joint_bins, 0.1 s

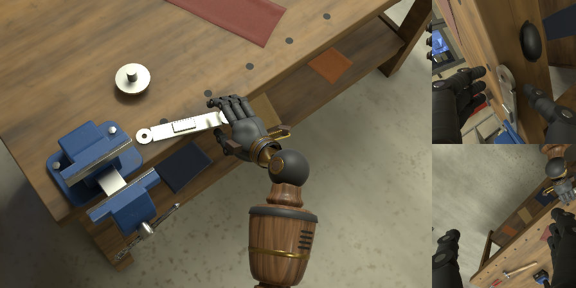R joints 113 -20 4 9 -115 -67, 666 7 441, 0 0 -100, 0 100 0, 126, tips 0 -75 145, 23 74 147, 0 74 147, -23 74 147. L joints 22 -2 82 -45 -62 27, 718 364 11, 62 60 -51, -61 -5 -79, 53, tips 0 36 145, 23 -34 147, 0 -34 147, -23 -34 147. Torso joints 764. Camera 209 341 1020, 41 2 -91, 13 -99 3

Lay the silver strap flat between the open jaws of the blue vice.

128 128 128 128 128 128 255 128 128 128 128 128 128 128 128 128 128 128 128 125 125 121 103 139 161 86 128 129 128 128 128 128 128 128 128 128 128 128 128
